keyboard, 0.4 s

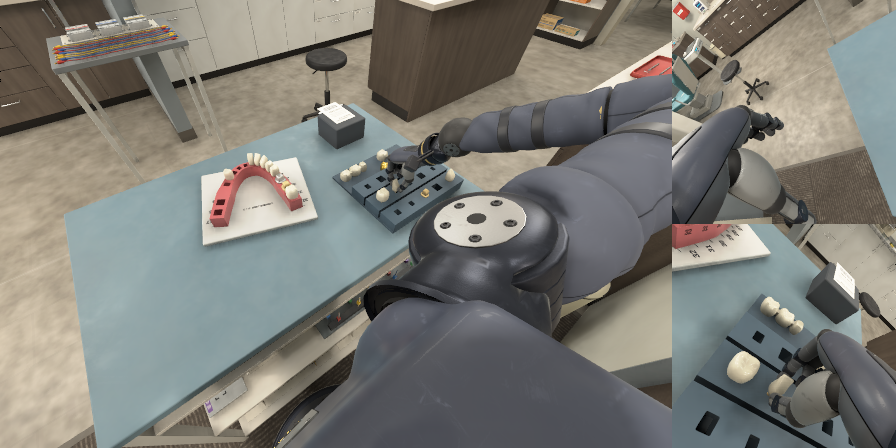R 161 506 529, 0 100 0, -60 0 80, 4, tips 15 33 124, 15 61 125, 6 44 72, -10 40 64, -21 39 57. L -470 253 -9, 0 100 0, 78 0 -62, 96, tips 15 12 123, 21 -106 124, 4 -106 125, -13 -107 122, -28 -104 102. Base. Head -52 52. Camera 564, 0 79 62, 100 0 0

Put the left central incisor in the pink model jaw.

R> r21 x4 thumb 0 -2 0 middle 0 0 -4 ring 0 0 -4 little 1 0 -2
